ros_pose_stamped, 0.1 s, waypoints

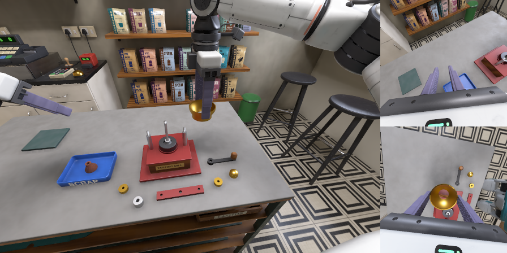R 517 -206 191, 0 0 -100, -98 19 0, 85. L 631 202 199, 51 -35 -79, -57 -82 0, 32. Base. Camera 151 -30 434, 73 -27 -63, -35 -94 0
right_pose: {position: {x: 0.5174, y: -0.2064, z: 0.1906}, orientation: {x: 0.635, y: -0.772, z: 0.000, w: 0.001}}
right_gripper: {position: 0.0854}
left_pose: {position: {x: 0.6306, y: 0.2018, z: 0.1994}, orientation: {x: 0.901, y: -0.285, z: 0.312, w: 0.097}}
left_gripper: {position: 0.0320}
base: {forward: 0.0000, left: 0.0000, turn_left: 0.000}

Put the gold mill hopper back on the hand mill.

right_pose: {position: {x: 0.5111, y: -0.1569, z: 0.2148}, orientation: {x: 0.638, y: -0.770, z: 0.000, w: 0.002}}
right_gripper: {position: 0.0754}
left_pose: {position: {x: 0.6302, y: 0.2022, z: 0.1993}, orientation: {x: 0.901, y: -0.283, z: 0.313, w: 0.099}}
base: {forward: -0.0005, left: 0.0000, turn_left: 0.000}
